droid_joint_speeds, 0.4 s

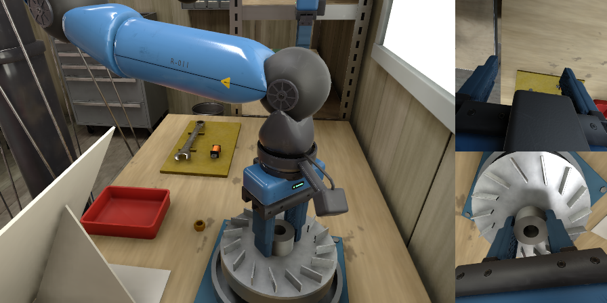R joints 18 29 55 0 -85 -148, 576 -376 100, -1 0 -100, -76 -65 0, 42. L joints -5 33 77 0 -109 5, 619 163 253, 0 0 -100, 0 -100 0, 94. Torso joints 830. Base. Camera 562 -695 424, -15 85 -50, 99 16 -2

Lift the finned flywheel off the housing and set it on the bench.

[-0.12, -0.07, 0.64, 0.00, -0.57, 0.08, 0.66, 0.00, 0.02, -0.04, 0.00, 0.02, 0.00, 0.00, 0.000, 0.000, 0.000, 0.000]
